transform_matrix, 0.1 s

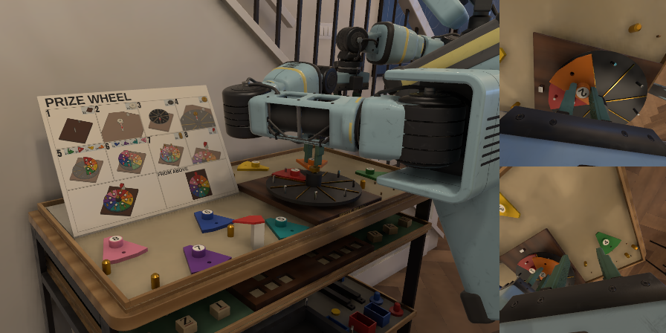R 519 -140 190, -1 0 -100, -26 -97 0, 50. L 479 33 94, 0 0 -100, -100 0 0, 24. Base. Camera -234 851 408, 73 -61 -30, -64 -77 2
right matrix: 0.965 -0.262 -0.005 0.519 -0.262 -0.965 -0.002 -0.140 -0.004 0.004 -1.000 0.190; gripper: 0.050
left matrix: -0.002 -1.000 0.000 0.479 -1.000 0.002 0.000 0.033 0.000 0.000 -1.000 0.094; gripper: 0.024
base: 0.000 0.000 0.000

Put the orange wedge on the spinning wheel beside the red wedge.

right matrix: 0.965 -0.262 -0.005 0.519 -0.262 -0.965 -0.002 -0.140 -0.005 0.004 -1.000 0.190
left matrix: -0.001 -1.000 0.001 0.479 -1.000 0.001 0.000 0.033 0.000 -0.001 -1.000 0.092; gripper: 0.013
